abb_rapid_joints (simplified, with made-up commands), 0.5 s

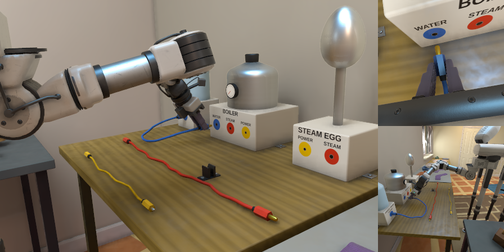R joints 8 103 -102 96 -112 72 85, 779 352 63, 55 9 -83, 17 -99 1, 18. Torso joints 637. Base. Camera 301 -708 345, 36 90 -24, 92 -38 -5
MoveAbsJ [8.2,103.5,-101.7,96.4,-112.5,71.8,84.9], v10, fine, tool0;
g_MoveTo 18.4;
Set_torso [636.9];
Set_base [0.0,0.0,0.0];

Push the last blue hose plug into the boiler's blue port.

MoveAbsJ [7.8,102.8,-101.6,93.1,-111.9,70.4,81.8], v40, fine, tool0;
g_MoveTo 0.0;
